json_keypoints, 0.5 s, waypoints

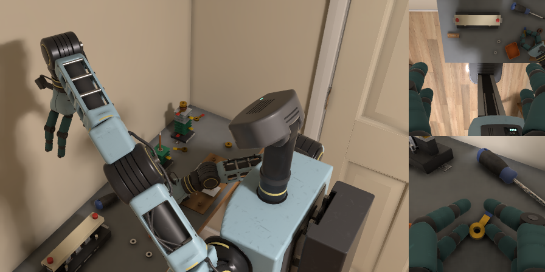R 509 -155 28, 69 52 -50, 60 -80 0, 14, tips 19 -15 131, 19 16 131, -19 18 132, -19 -18 132. L 505 119 514, 0 0 -100, 0 -100 0, 112, tips 19 66 131, 19 -66 131, -19 -66 131, -19 66 131. Base. Camera -214 786 1302, 38 -67 -64, -86 -51 3
{"right": {"points": [426.2, -217.4, 88.0, 498.7, -141.1, 27.8, 519.2, -168.2, 27.8], "thumb": [18.6, -14.5, 131.3], "index": [18.6, 15.7, 131.0], "middle": [-18.6, 18.0, 131.6], "ring": [-18.6, -18.0, 131.5]}, "left": {"points": [504.9, 118.9, 633.6, 504.8, 53.2, 513.6, 504.9, 184.9, 513.7], "thumb": [18.6, 66.1, 131.0], "index": [18.6, -66.1, 131.0], "middle": [-18.6, -66.1, 131.0], "ring": [-18.6, 66.1, 131.0]}, "base": [0.0, 0.0, 0.000]}

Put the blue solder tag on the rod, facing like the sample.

{"right": {"points": [426.4, -217.5, 86.6, 502.9, -146.8, 26.2, 515.0, -162.8, 26.2], "thumb": [18.6, -4.8, 131.4], "index": [18.6, 5.7, 131.0], "middle": [-18.6, 17.0, 131.6], "ring": [-18.6, -17.0, 131.5]}, "left": {"points": [505.2, 118.8, 633.7, 505.1, 53.0, 513.7, 505.2, 184.7, 513.7]}, "base": [0.1, 0.0, 0.000]}
